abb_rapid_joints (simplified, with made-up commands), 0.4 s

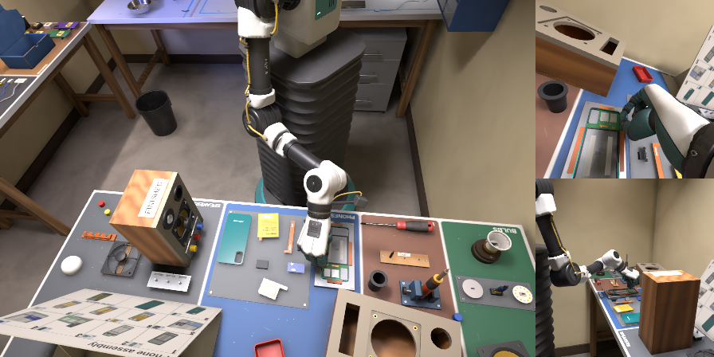R joints 5 14 89 -23 -65 79, 475 -413 57, 27 0 -96, 38 -92 11, 0, tips 13 43 119, 18 50 120, 6 44 70, -10 40 62, -21 39 55. Torso joints 398. Base. Camera 650 -675 867, -49 33 -81, 66 75 -9
MoveAbsJ [4.7,14.2,88.5,-23.0,-65.0,78.9], v10, fine, tool0;
g_MoveTo 0.0;
Set_thumb [13.1,43.1,119.1];
Set_index [18.2,49.8,119.8];
Set_middle [6.5,43.6,69.6];
Set_ring [-9.6,39.8,61.7];
Set_little [-20.5,39.2,55.5];
Set_torso [398.4];
Set_base [0.0,0.0,0.0];

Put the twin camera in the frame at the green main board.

MoveAbsJ [-13.9,17.9,108.9,-12.9,-64.2,72.1], v300, fine, tool0;
g_MoveTo 12.1;
Set_thumb [14.1,27.1,124.1];
Set_index [15.8,66.2,126.1];
Set_middle [6.5,43.1,74.7];
Set_ring [-9.5,39.9,65.6];
Set_little [-20.7,39.2,59.2];
Set_base [-0.4,0.2,0.0];
